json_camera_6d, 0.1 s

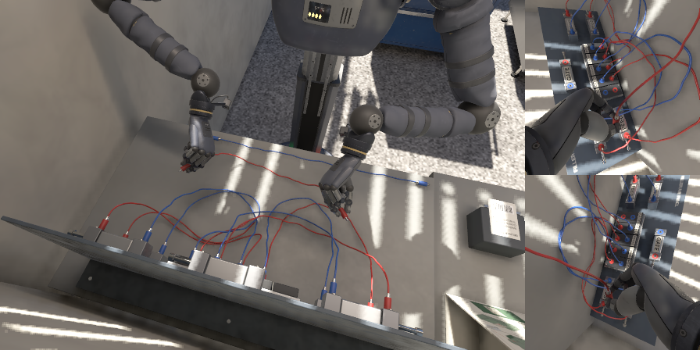R -205 -27 803, -65 66 37, 57 75 -32, 1, tips 14 36 124, 16 60 126, 7 45 63, -10 43 56, -22 42 51. L 197 86 729, 31 93 22, 94 -32 5, 1, tips 16 -36 124, 16 -59 126, 7 -45 63, -10 -43 56, -22 -42 51. Base. Camera 848, -1 -48 -88
{"right": {"position": [-0.205, -0.027, 0.803], "rotation": [0.493, -0.003, 0.870, 0.574, 0.753, -0.323], "gripper": 0.001, "thumb": [0.014, 0.036, 0.124], "index": [0.016, 0.060, 0.126], "middle": [0.007, 0.045, 0.063], "ring": [-0.010, 0.043, 0.056], "little": [-0.022, 0.042, 0.051]}, "left": {"position": [0.197, 0.086, 0.729], "rotation": [-0.113, -0.191, 0.975, 0.945, -0.325, 0.046], "gripper": 0.001, "thumb": [0.016, -0.036, 0.124], "index": [0.016, -0.059, 0.126], "middle": [0.007, -0.045, 0.063], "ring": [-0.010, -0.043, 0.056], "little": [-0.022, -0.042, 0.051]}, "base": [0.000, 0.000, 0.000]}

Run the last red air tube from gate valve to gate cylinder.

{"right": {"position": [-0.184, -0.007, 0.765], "rotation": [0.421, -0.070, 0.904, 0.688, 0.675, -0.268], "gripper": 0.000, "thumb": [0.016, 0.054, 0.118], "index": [0.019, 0.042, 0.120], "middle": [0.007, 0.045, 0.062], "ring": [-0.011, 0.043, 0.056], "little": [-0.022, 0.042, 0.051]}, "left": {"position": [0.167, 0.097, 0.701], "rotation": [-0.009, -0.209, 0.978, 0.981, -0.193, -0.032], "gripper": 0.000, "thumb": [0.018, -0.053, 0.118], "index": [0.019, -0.041, 0.119], "middle": [0.007, -0.046, 0.062], "ring": [-0.010, -0.043, 0.056], "little": [-0.021, -0.042, 0.051]}, "base": [0.000, 0.000, 0.000]}
